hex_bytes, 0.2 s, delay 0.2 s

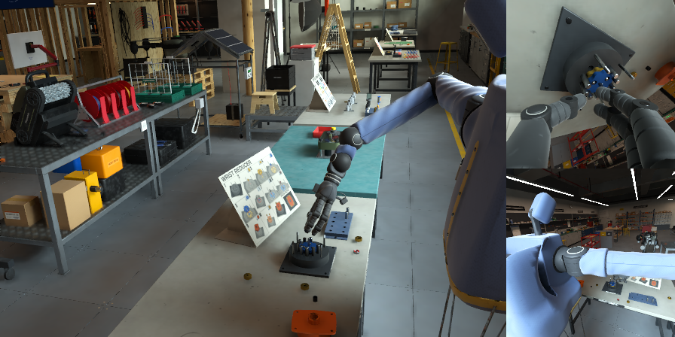R 168 764 1494, -47 77 -44, 17 -40 -90, 13, tips 0 -19 177, 15 18 179, -15 16 178. Base. Camera 871, -2 33 94, 100 5 0

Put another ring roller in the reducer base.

91769165581D8B5765EB1800800800800800800800800800800800800
